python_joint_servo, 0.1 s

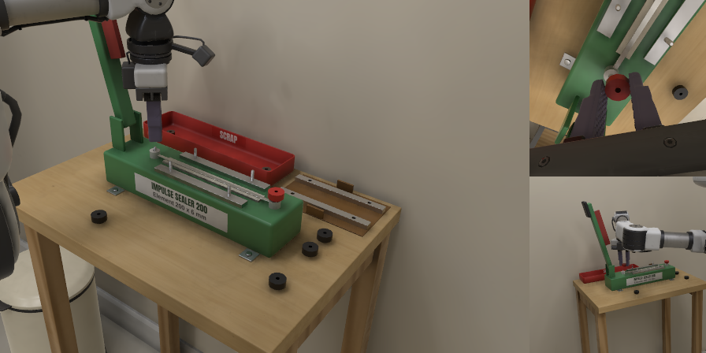R joints -69 97 86 100 82 93 24, 723 167 116, -1 0 -100, -82 -57 1, 24. Torso joints 592. Base. Camera 76 -327 487, 79 36 -49, 43 -90 5
arm.servo_j([-1.213, 1.685, 1.498, 1.745, 1.437, 1.626, 0.422])
arm.gripper.move(0.024)
torso.move(0.592)
base.move(0.000, 0.000, 0.000)

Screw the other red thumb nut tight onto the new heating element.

arm.servo_j([-1.208, 1.674, 1.516, 1.722, 1.452, 1.613, 0.390])
arm.gripper.move(0.000)
